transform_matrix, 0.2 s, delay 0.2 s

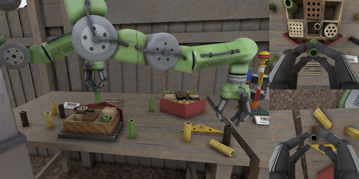R 466 -514 106, 0 0 -100, -40 92 0, 22, tips 18 -19 147, 18 19 146, -18 19 146, -18 -19 146. L 350 65 186, 1 1 -100, -40 91 1, 1, tips 19 8 147, 18 -9 147, -18 -9 146, -18 6 147. Base. Camera -198 -526 404, 80 53 -29, 55 -84 -2
right matrix: -0.915 -0.403 0.000 0.466 -0.403 0.915 0.002 -0.514 0.000 0.002 -1.000 0.106; gripper: 0.022; thumb: 0.018 -0.019 0.147; index: 0.018 0.019 0.146; middle: -0.018 0.019 0.146; ring: -0.018 -0.019 0.146
left matrix: -0.915 -0.404 0.010 0.350 -0.404 0.915 0.014 0.065 -0.015 0.009 -1.000 0.186; gripper: 0.001; thumb: 0.019 0.008 0.147; index: 0.018 -0.009 0.147; middle: -0.018 -0.009 0.146; ring: -0.018 0.006 0.147
base: 0.000 0.000 0.000

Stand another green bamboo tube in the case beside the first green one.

right matrix: -0.915 -0.403 -0.001 0.466 -0.403 0.915 0.002 -0.514 0.000 0.003 -1.000 0.106; index: 0.018 0.019 0.147
left matrix: -0.915 -0.404 0.001 0.283 -0.404 0.915 0.005 -0.012 -0.003 0.004 -1.000 0.184; gripper: 0.000; thumb: 0.019 0.006 0.146; index: 0.018 -0.004 0.145; middle: -0.018 -0.005 0.145; ring: -0.018 0.001 0.145
